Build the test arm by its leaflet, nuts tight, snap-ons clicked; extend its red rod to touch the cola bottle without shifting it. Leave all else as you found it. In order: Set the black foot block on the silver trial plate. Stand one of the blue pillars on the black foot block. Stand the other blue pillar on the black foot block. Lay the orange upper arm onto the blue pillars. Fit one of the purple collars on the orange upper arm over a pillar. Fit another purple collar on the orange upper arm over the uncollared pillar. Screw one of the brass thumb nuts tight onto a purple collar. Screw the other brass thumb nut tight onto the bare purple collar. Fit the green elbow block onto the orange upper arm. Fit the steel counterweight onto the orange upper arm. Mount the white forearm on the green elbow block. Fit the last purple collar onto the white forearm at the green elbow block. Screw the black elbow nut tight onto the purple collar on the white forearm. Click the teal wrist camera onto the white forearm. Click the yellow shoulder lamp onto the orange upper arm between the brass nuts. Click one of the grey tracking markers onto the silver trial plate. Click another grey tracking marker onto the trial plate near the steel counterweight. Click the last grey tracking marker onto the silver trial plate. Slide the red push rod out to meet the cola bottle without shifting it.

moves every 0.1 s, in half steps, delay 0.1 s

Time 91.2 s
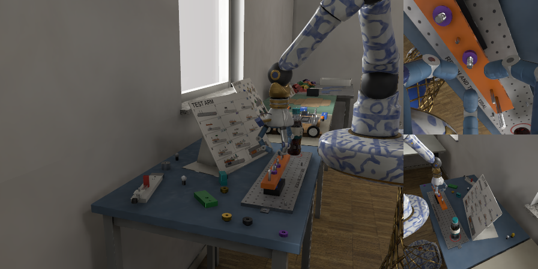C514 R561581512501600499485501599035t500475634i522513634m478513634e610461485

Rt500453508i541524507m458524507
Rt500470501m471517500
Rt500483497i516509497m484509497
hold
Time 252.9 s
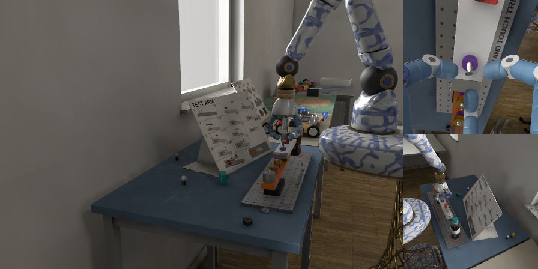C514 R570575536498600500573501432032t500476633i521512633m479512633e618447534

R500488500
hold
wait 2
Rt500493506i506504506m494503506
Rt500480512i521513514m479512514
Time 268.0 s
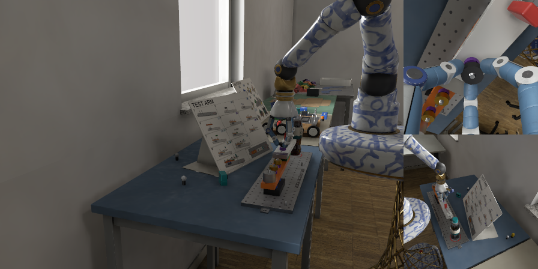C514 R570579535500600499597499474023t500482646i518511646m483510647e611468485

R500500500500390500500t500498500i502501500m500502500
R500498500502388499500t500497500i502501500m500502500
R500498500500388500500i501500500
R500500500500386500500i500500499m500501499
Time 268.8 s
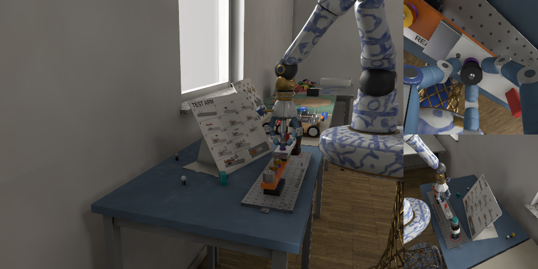C514 R570579535500600500514500599028t500479646i519511646m481512647e614455504

R501500502500386500500
R502498499500388500500t500499500i501500500e501488534
R502498499500388500500t500498500
R500500500500388500500m499500500
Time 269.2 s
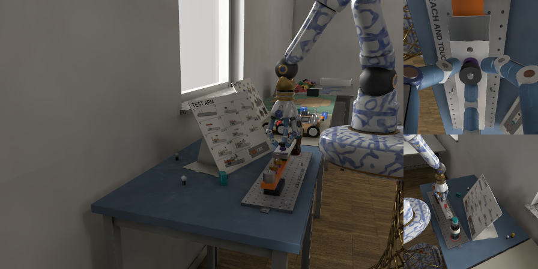C514 R570578535499600500425500567029t500478646i520511646m480512647e615451515

R501500502500388500500
R501500502500388500500
R501500502502388499500
R500498500502386499500e502498518
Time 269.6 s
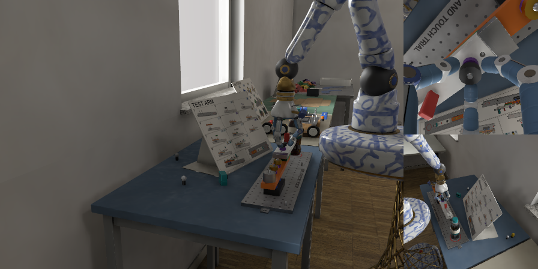C514 R570578535499600500400499497030t500477646i520511646m480512647e615449521

R500498500499388498500
R501500502499388498500
R501500502500388500500
R500500500500386500500
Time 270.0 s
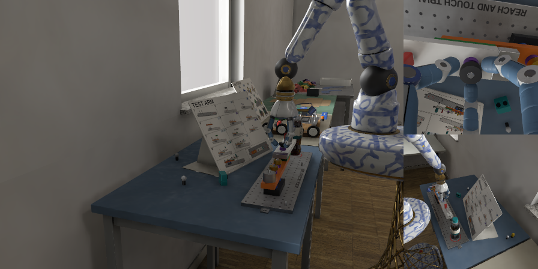C514 R570578536499600500437499422031t500477646i520511646m479512647e615449526

R500500500500386500500
R498500501500388500500e500500513
R500500500500388500500
R500498500500388500500
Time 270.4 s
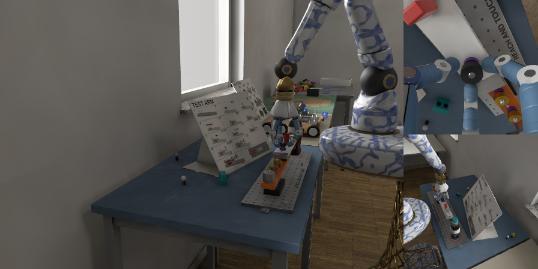C514 R569578536499600500519500402031t500477646i520511646m479512647e615448531

R499498503500388500500
R498500501500394500500
R500500500501434502500
hold
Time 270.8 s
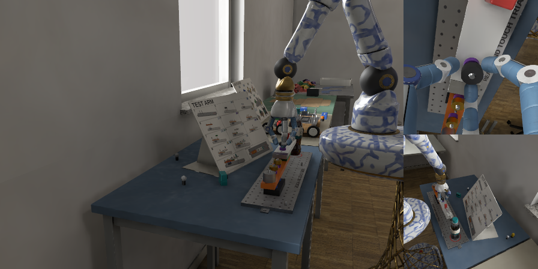C514 R569578536499600500585501447031t500477646i520511646m479512647e615448535

R502500499500498500500
R500500500
Rt500502500i498499500m503498499
R502500499500502500500t500504500i496498500m505497499
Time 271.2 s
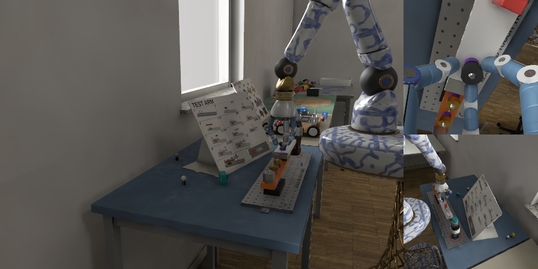C514 R569578536499600500586501448030t500477646i520511646m480512647e615448535

R502500499499512498500i496498500m505497500
R502500499499550498500t500504500i496498500
R500500500500590500500t500504500i500501500m499500500
R501500502500610500500t500499500i498500499m501499499
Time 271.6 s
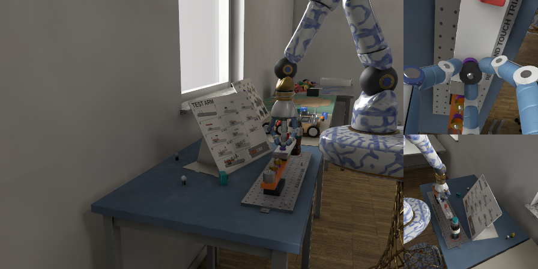C514 R569578536499600500561500421023t500481647i518510647m483511647e615448534

R503500501500616500500t500504498i492496496m508494496e500500475
R502500499502618499500t500509496i486492493m515491493
R499498498502616499500t500512494i483491491m518489490
R500498500500616500500
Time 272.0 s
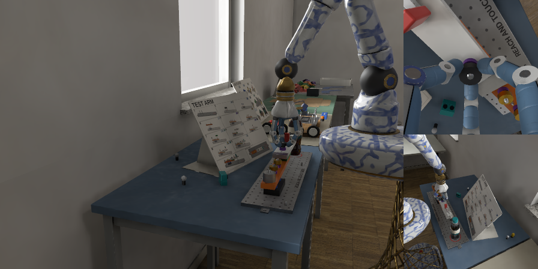C514 R570578536500600500487500401020t500482646i516507646m484510646e615448530

R500500500500616500500i483494492m515489491
R500498500500616500500
R500498500500616500500
R500498500500616500500i483495492e501504470
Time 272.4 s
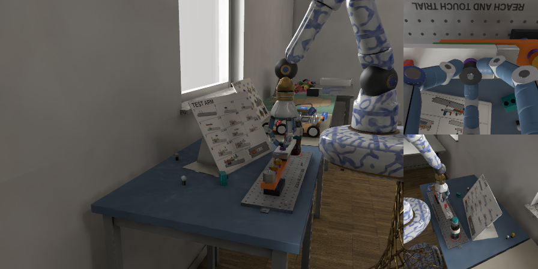C514 R570578535500600500415499447020t500482645i516507646m485510646e615449526

R500498500500616500500
R502498499500616500500
R500498500500616500500
R500498500500616500500
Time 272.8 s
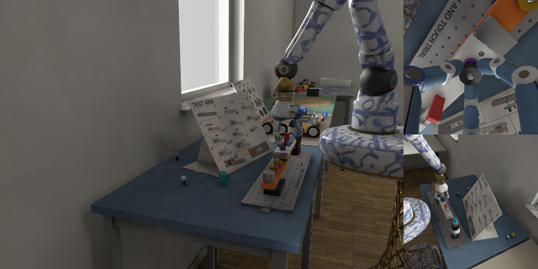C514 R570579535500600499410500543020t500482645i516507646m484510646e614450518

R500498500502616499500
R500498500500616500500e498514456
R502498499500616500500
R502498499500616500500
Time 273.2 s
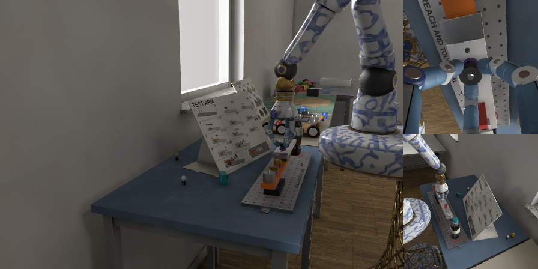C514 R570579535500600499477501597020t500482645i516508646m484510646e614453509

R500500500500616500500i483495492m516488491
R500500500500616500500
R500498500500616500500
R502498499500616500500e496532444
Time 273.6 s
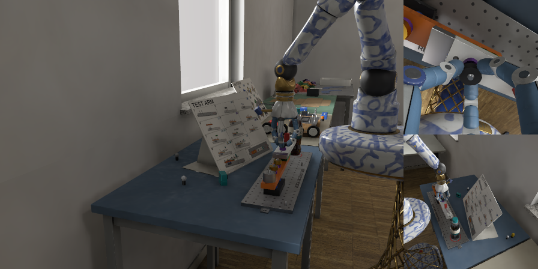C514 R570579535500600499561501579020t500482645i515508646m484510647e613457500

R502500499502616499500
R500500500501614497500
R500498500500612500500t500510496i482495491m516488490
R500498500500602500500
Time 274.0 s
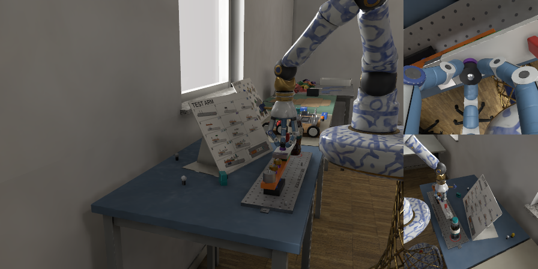C514 R570579536501600499599499514020t500482645i515508646m484510647e612464490

R500500500500586500500
R499500498500550500500
R499498498500516500500
hold
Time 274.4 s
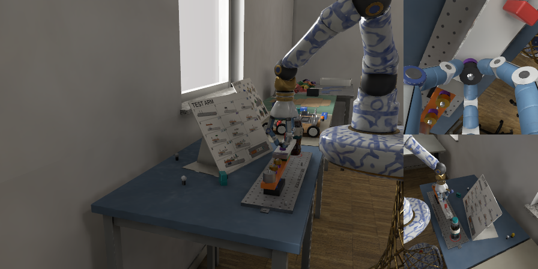C514 R570579536501600499593499463020t500482646i515508646m484510646e611469484

hold
R500500500500500500500
hold
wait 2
R499498498500494500500t500506497i489497495m510493494
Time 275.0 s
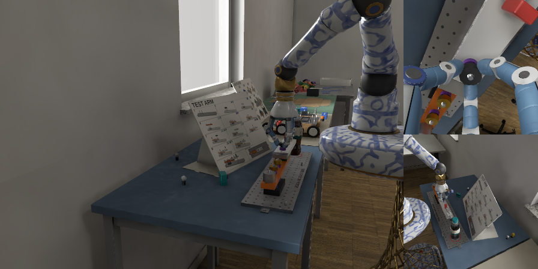C514 R570579536501600499593499462020t500482646i515508646m484509646e611469484

R499498498500482500500t500501499i498499499m502499499
R499500498500444500500t500499500i501500500m499500500
R499500498500406500500t500499500i501501500m499501500
R500500500499388498500t500498500i501500500m498501500
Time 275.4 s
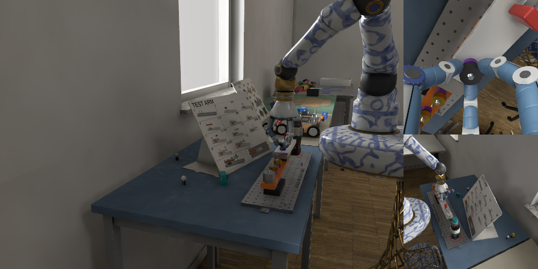C514 R570579535501600499600499491023t500481646i517510647m483510647e612465489

R500498500500384500500t500498500i501500500m498502500
R500498500498384501500t500498500i502500499e505468547
R502500499500386500500t500499500
R500500500500388500500i502501500
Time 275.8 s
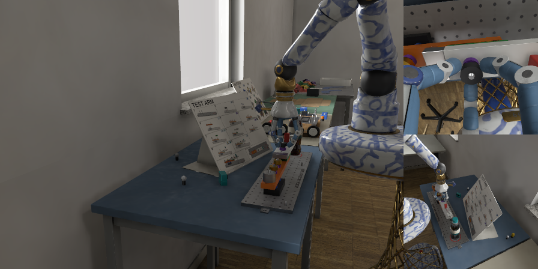C514 R570579535501600499578500562027t500479646i518510647m481511647e612459496

R500498500500388500500t500499500m499500500
R500498500498386501500
R500500500498386501500
R500500500500388500500t500499500i500501500e502486537
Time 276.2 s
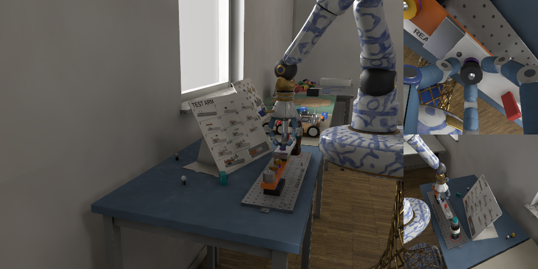C514 R570579535500600499492501600029t500478646i520511646m480511647e613453510

R502500499500388500500
R502498499500388500500
R501498502498388501500
R501500502497388499500e499494528
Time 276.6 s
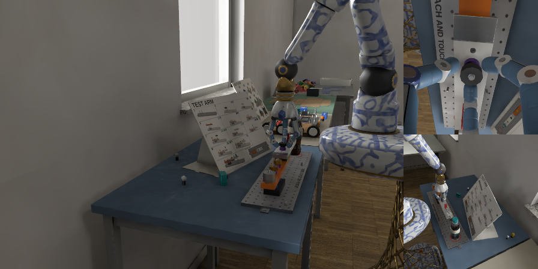C514 R570579535500600500419500558030t500477646i520512646m480511647e614450518

R501500502500386500500
R500500500500386500500
R500498500500388500500
R500500500500388500500
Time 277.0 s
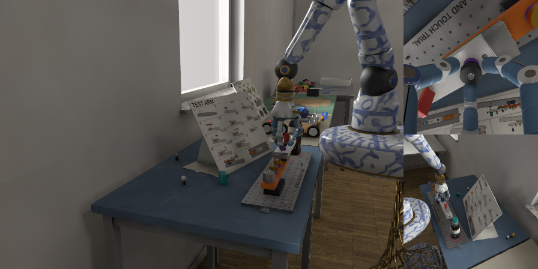C514 R570579535500600499401500486030t500477646i520512646m480511647e614449522

R502500499500388500500
R501500502500388500500e499498517
R499500503500388500500
R500500500500386500500
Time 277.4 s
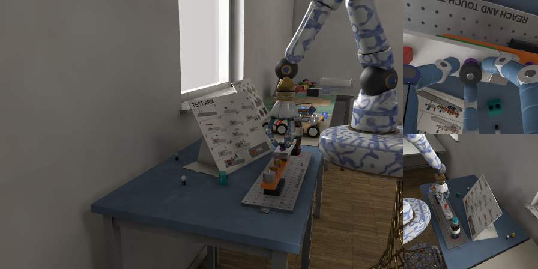C514 R570579536499600500446500416030t500477646i520512646m480511647e614448528

R500498500499386498500
R500498500499388498500
R498500501498388501500
R498500501498388501500e501500515
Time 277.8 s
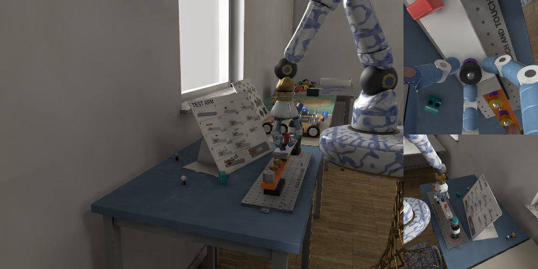C514 R570578536500600500540500408030t500477646i520512646m480511647e614448534

R500500500500394500500
R500500500500434500500
hold
hold
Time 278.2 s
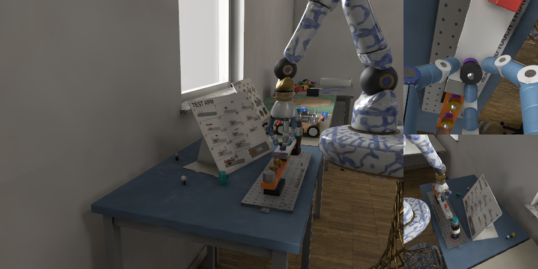C514 R569578536500600500585500447030t500477646i520512646m480511647e614448535

hold
R500498500501502502500t500504501i496497500m505497500
R501498502501512502500
R503500501501550502500t500504500m505497500
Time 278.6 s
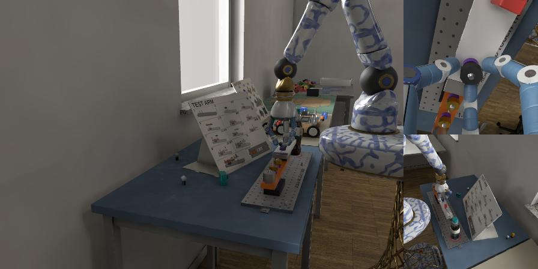C514 R569578536499600500585501447027t500479647i518511647m481511647e615448535

R502500499500590500500t500506500i496497500m501500499
R500500500498610501500t500502500i499500500m503498499
R501500502500616500500t500506497i493497497m508495496
R502500499500616500500t500509495i486494493m514491493
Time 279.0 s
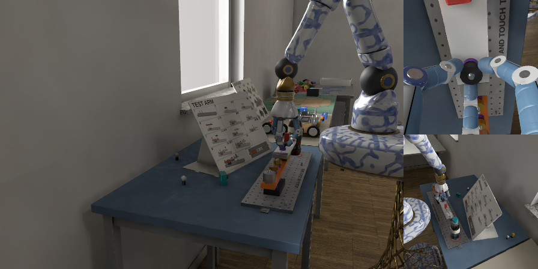C514 R570578536499600500532500405023t500482647i518508647m482511647e615448532

R501500497500616500500t500512494i482492490m518488490e498500475
R500498500500616500500t500512494
R500498500500616500500i483494491
R500498500498616501500
